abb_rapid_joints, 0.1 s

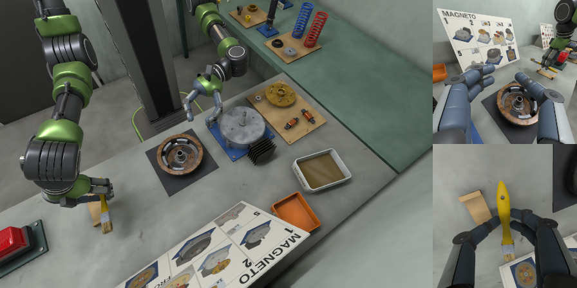R joints 17 23 78 -27 -99 -101, 574 -393 67, 2 23 -97, 20 95 23, 13, tips 0 -15 145, 12 15 146, -12 15 146. L joints -11 -1 93 83 -74 9, 557 -55 168, 71 -69 -14, -70 -72 0, 34, tips 0 26 146, 12 -25 146, -12 -25 146. Torso joints 666. Base. Camera 884 -219 665, -40 28 -87, 54 84 1
T_ROB_R: MoveAbsJ [17.2,23.4,77.8,-27.2,-99.0,-100.8], vmax, fine, tool0;
T_ROB_R: g_MoveTo 12.9;
T_ROB_R: Set_thumb [0.0,-14.7,144.8];
T_ROB_R: Set_index [11.5,15.4,146.2];
T_ROB_R: Set_middle [-11.5,15.2,146.0];
T_ROB_L: MoveAbsJ [-11.0,-1.2,93.3,83.2,-73.8,9.1], vmax, fine, tool0;
T_ROB_L: g_MoveTo 33.6;
T_ROB_L: Set_thumb [0.0,25.9,145.6];
T_ROB_L: Set_index [11.5,-24.8,146.4];
T_ROB_L: Set_middle [-11.5,-24.8,146.4];
Set_torso [666.5];
Set_base [0.0,0.0,0.0];

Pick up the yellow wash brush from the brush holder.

T_ROB_R: MoveAbsJ [17.7,26.7,73.9,-17.9,-105.4,-93.4], vmax, fine, tool0;
T_ROB_R: g_MoveTo 0.4;
T_ROB_R: Set_thumb [0.0,-5.4,141.5];
T_ROB_R: Set_index [11.5,7.8,143.6];
T_ROB_R: Set_middle [-11.5,7.8,143.3];
T_ROB_L: Set_thumb [0.0,25.3,145.5];
T_ROB_L: Set_index [11.5,-25.1,146.5];
T_ROB_L: Set_middle [-11.5,-25.1,146.5];
